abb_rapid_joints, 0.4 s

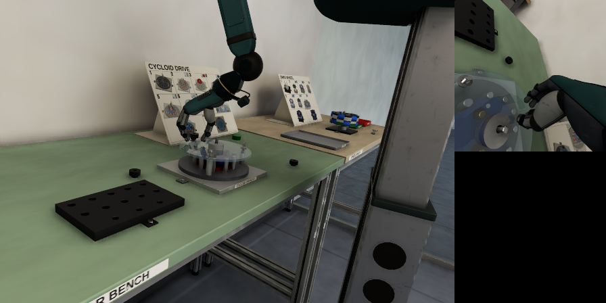R joints -10 80 122 -61 -24, 420 62 91, 13 -23 -96, 88 48 0, 28, tips 18 26 124, 24 69 125, 7 69 125. Torso joints 980. Base. Camera 16 809 297, 36 -89 -27, -91 -41 12
MoveAbsJ [-9.6,79.5,122.2,-61.4,-24.2], vmax, fine, tool0;
g_MoveTo 28.1;
Set_thumb [17.8,25.8,124.1];
Set_index [24.0,68.9,125.4];
Set_middle [6.6,68.8,125.3];
Set_torso [980.4];
Set_base [0.0,0.0,0.0];

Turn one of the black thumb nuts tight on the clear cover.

MoveAbsJ [-2.3,78.9,121.1,-59.4,-24.2], vmax, fine, tool0;
g_MoveTo 29.5;
Set_thumb [15.8,24.7,124.1];
Set_index [23.7,68.1,125.7];
Set_middle [5.9,68.4,124.5];
Set_base [0.1,0.0,0.0];
